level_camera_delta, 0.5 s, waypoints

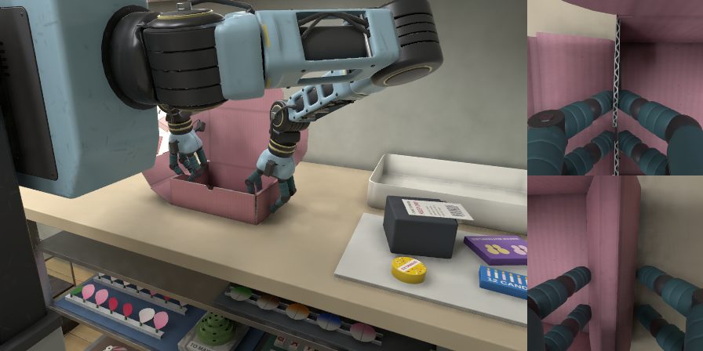R 12 337 798, -21 96 21, 87 28 -40, 37, tips 18 -27 131, 19 26 131, -19 26 131, -19 -28 132. L -192 319 916, 10 98 19, 89 0 -46, 0, tips 19 6 131, 19 -6 131, -19 -6 128, -19 8 129. Base. Camera 1223, 0 33 95, 100 -1 0

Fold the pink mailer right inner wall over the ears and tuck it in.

R500505501495501487499t500500500i500500500m500501500r500506499 L499504500499500501500t499477487i500537470m500513493r500489495 B500500500
